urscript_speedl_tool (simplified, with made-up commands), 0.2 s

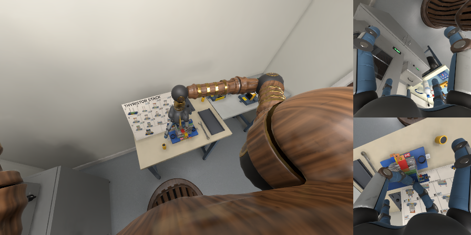R 16 679 418, 0 100 0, -75 0 67, 7, tips 0 -12 163, 123 0 173, 2 14 163, -125 0 173. L -522 340 -184, 0 100 0, 93 0 38, 195, tips 0 110 179, 110 0 179, 0 -110 179, -110 0 179. Base. Head -22 55. Camera 855, 0 82 57, 100 0 0

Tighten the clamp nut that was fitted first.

right: speedl(in_tool([0.000, 0.000, 0.000, 0.01, 0.01, 1.05]), a=5)
right: rq_move(255)
right: set_thumb([0.000, 0.005, -0.005])
right: set_index([-0.006, 0.000, 0.003])
right: set_middle([0.000, -0.008, -0.012])
right: set_ring([0.000, 0.000, 0.000])
left: speedl(in_tool([0.000, 0.000, 0.000, 0.00, 0.00, 0.00]), a=5)
left: rq_move(0)
left: set_thumb([0.000, 0.000, 0.000])
left: set_index([0.000, 0.000, 0.000])
left: set_middle([0.000, 0.000, 0.000])
left: set_ring([0.000, 0.000, 0.000])
set_base([0.000, 0.000, 0.00])
set_head([0.00, 0.00])
